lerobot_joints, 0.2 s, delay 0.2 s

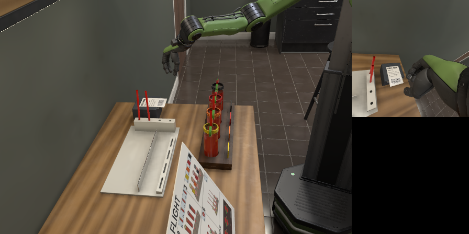R joints 36 47 54 -93 85, 459 -665 1089, 6 -2 -100, -39 -92 0, 24, tips 15 27 124, 24 67 125, 7 66 126, -10 40 66. Torso joints 890. Base. Camera 1484 -51 1644, -72 -43 -55, -48 88 -6
{"j1.pos": 36.1, "j2.pos": 47.0, "j3.pos": 53.7, "j4.pos": -92.5, "j5.pos": 84.8, "grip.pos": 25, "thumb_x.pos": 15.2, "thumb_y.pos": 27.4, "thumb_z.pos": 124.3, "index_x.pos": 24.2, "index_y.pos": 66.6, "index_z.pos": 125.5, "middle_x.pos": 6.6, "middle_y.pos": 66.3, "middle_z.pos": 125.5, "ring_x.pos": -9.6, "ring_y.pos": 40.3, "ring_z.pos": 65.9, "t1.pos": 890.3, "forward.pos": 0.0, "left.pos": 0.0, "turn_left.pos": 0.0}

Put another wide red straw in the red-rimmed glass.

{"j1.pos": 36.2, "j2.pos": 47.0, "j3.pos": 53.5, "j4.pos": -92.7, "j5.pos": 85.1, "grip.pos": 25, "thumb_x.pos": 15.3, "thumb_y.pos": 27.6, "thumb_z.pos": 124.3, "index_x.pos": 24.2, "index_y.pos": 66.7, "index_z.pos": 125.4, "middle_x.pos": 6.6, "middle_y.pos": 66.6, "middle_z.pos": 125.8, "ring_x.pos": -9.6, "ring_y.pos": 40.3, "ring_z.pos": 66.0, "t1.pos": 890.3, "forward.pos": 107.6, "left.pos": -3.5, "turn_left.pos": -3.9}
